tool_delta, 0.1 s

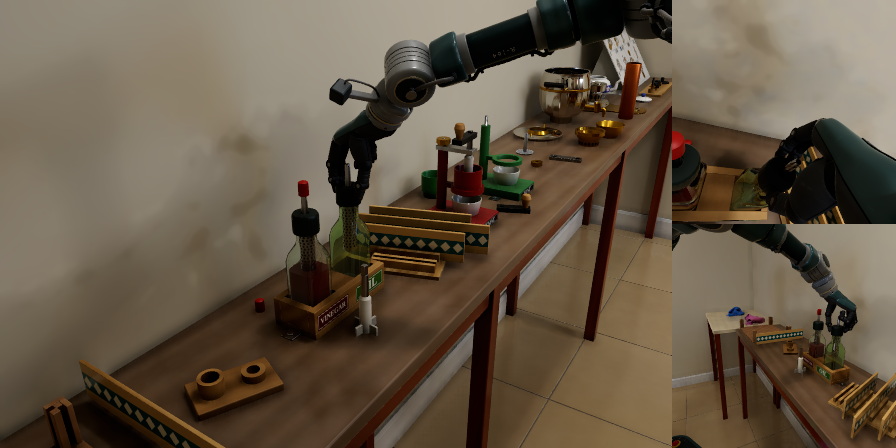R 8 339 899, -11 99 -7, -53 1 85, 34, tips 15 22 124, 24 71 125, 6 70 125, -10 43 56, -22 42 51. Base. Camera 533, -2 41 91, 100 4 0

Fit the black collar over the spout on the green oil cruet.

R499499502496500541485t503528491i498486496m500488496r500500500l500500500 B500500500
